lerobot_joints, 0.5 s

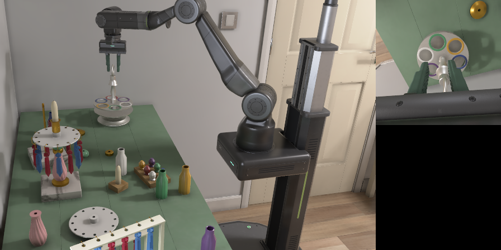R joints 35 50 45 0 85 67, 554 -431 280, 0 0 -100, 98 -22 0, 30. Torso joints 449. Base. Camera 785 1353 867, -28 -86 -43, -96 29 6
{"j1.pos": 35.3, "j2.pos": 49.7, "j3.pos": 45.2, "j4.pos": 0.0, "j5.pos": 85.1, "j6.pos": 67.3, "grip.pos": 28, "t1.pos": 449.1, "forward.pos": 0.0, "left.pos": 0.0, "turn_left.pos": 0.0}

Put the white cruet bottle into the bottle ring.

{"j1.pos": 23.1, "j2.pos": 41.7, "j3.pos": 66.0, "j4.pos": -0.2, "j5.pos": 72.2, "j6.pos": 65.3, "grip.pos": 40, "t1.pos": 449.1, "forward.pos": -0.1, "left.pos": 0.0, "turn_left.pos": 0.0}
